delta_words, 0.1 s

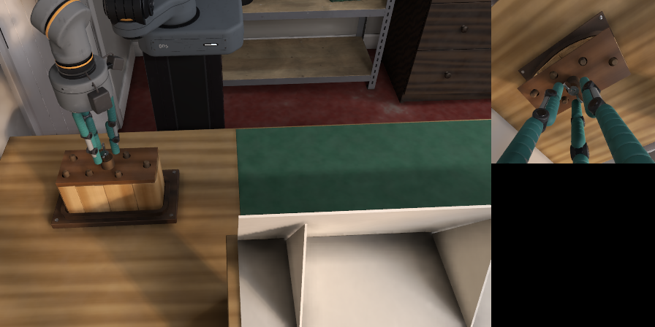R -294 700 705, 1 100 -1, 98 -1 22, 32. Base. Camera 1718, 0 73 69, 100 1 0

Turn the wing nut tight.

R right 1 up 19 away 4 open 4 B500500500
